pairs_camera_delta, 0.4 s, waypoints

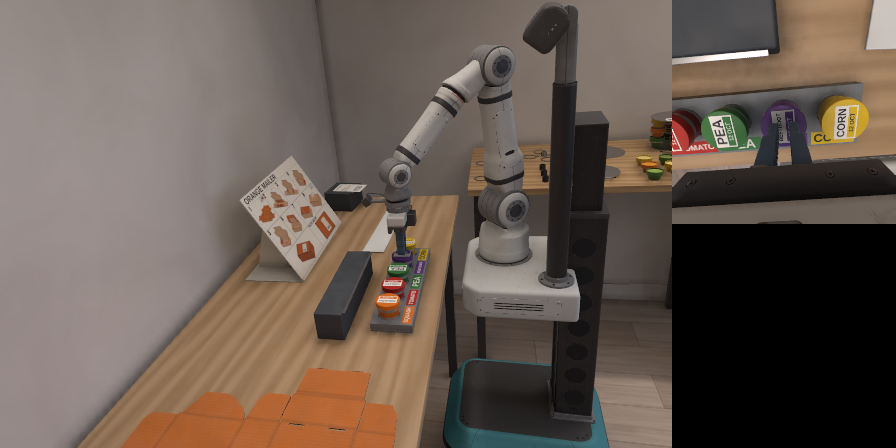R 185 70 1417, 13 91 40, 27 -42 87, 13. Base. Camera 730, -13 -91 -39

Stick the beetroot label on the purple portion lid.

position x=+1 y=+7 z=+4 rotation rx=+0.0 ry=-0.1 rz=+0.1 | base forward=+0 left=+0 turn_left=+0.0
